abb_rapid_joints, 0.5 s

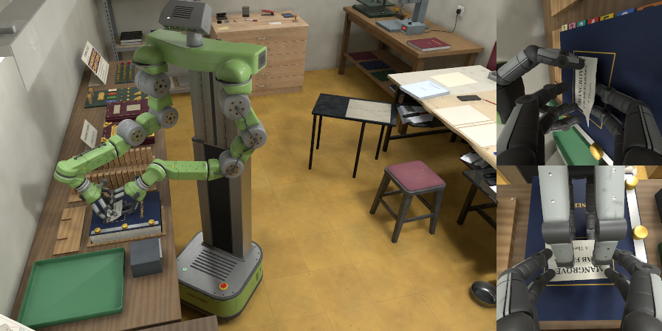R joints 17 -9 81 16 79 -149 8, 427 -229 66, -33 39 -86, 77 64 0, 80, tips 18 -48 147, 18 48 146, -18 49 146, -18 -48 147. L joints -51 -26 48 77 13 -57 18, 415 -207 72, 51 -58 -64, -42 48 -77, 34, tips 18 27 145, 18 -23 146, -18 -23 146, -18 22 144. Torso joints 760. Base. Camera 1285 895 1208, -72 -38 -58, -46 89 -1
T_ROB_R: MoveAbsJ [16.8,-9.2,81.0,16.0,78.9,-149.2,8.0], vmax, fine, tool0;
T_ROB_R: g_MoveTo 80.2;
T_ROB_R: Set_thumb [18.4,-48.1,146.9];
T_ROB_R: Set_index [18.4,48.1,146.4];
T_ROB_R: Set_middle [-18.4,49.2,146.2];
T_ROB_R: Set_ring [-18.4,-47.9,146.5];
T_ROB_L: MoveAbsJ [-51.3,-25.6,47.6,77.1,12.5,-56.9,18.4], vmax, fine, tool0;
T_ROB_L: g_MoveTo 33.9;
T_ROB_L: Set_thumb [18.3,26.9,144.8];
T_ROB_L: Set_index [18.4,-23.0,146.1];
T_ROB_L: Set_middle [-18.4,-22.8,146.3];
T_ROB_L: Set_ring [-18.4,22.1,144.0];
Set_torso [760.2];
Set_base [0.0,0.0,0.0];

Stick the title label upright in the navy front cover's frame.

T_ROB_R: MoveAbsJ [16.9,-9.1,80.2,16.3,78.8,-148.9,7.5], vmax, fine, tool0;
T_ROB_R: g_MoveTo 80.4;
T_ROB_R: Set_thumb [18.4,-47.7,146.8];
T_ROB_R: Set_index [18.4,47.6,146.4];
T_ROB_R: Set_middle [-18.4,50.5,146.8];
T_ROB_R: Set_ring [-18.4,-46.5,147.4];
T_ROB_L: MoveAbsJ [-51.3,-26.1,47.5,77.2,12.7,-57.1,18.4], vmax, fine, tool0;
T_ROB_L: g_MoveTo 0.0;
T_ROB_L: Set_thumb [18.3,2.1,138.2];
T_ROB_L: Set_index [18.4,9.5,133.3];
T_ROB_L: Set_middle [-18.4,10.4,132.9];
T_ROB_L: Set_ring [-18.4,-9.8,133.0];
Set_base [-0.1,0.1,0.0];
